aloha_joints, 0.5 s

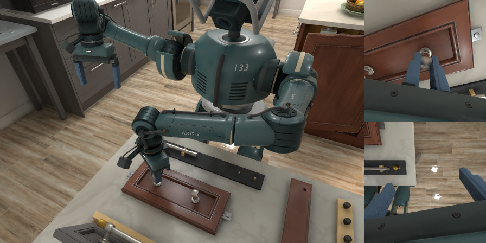R joints 152 73 -116 117 -62 106 -149, 335 -326 238, 13 4 -99, 24 -97 -1, 110. L joints 100 2 -97 79 101 -86 46, 448 -64 51, 0 0 -100, -51 -86 0, 16. Torso joints 254. Base. Camera 785 215 627, -67 -37 -65, -47 88 -2
[1.739, 0.037, -1.692, 1.379, 1.757, -1.495, 0.795, 0.14, 2.657, 1.276, -2.020, 2.047, -1.088, 1.843, -2.594, 1.00, 0.254, 0.000, 0.000, 0.000]

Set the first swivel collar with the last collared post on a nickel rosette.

[1.696, 0.046, -1.640, 1.389, 1.703, -1.533, -0.352, 0.08, 2.656, 1.278, -2.021, 2.050, -1.090, 1.841, -2.593, 1.00, 0.255, 0.000, 0.000, 0.000]
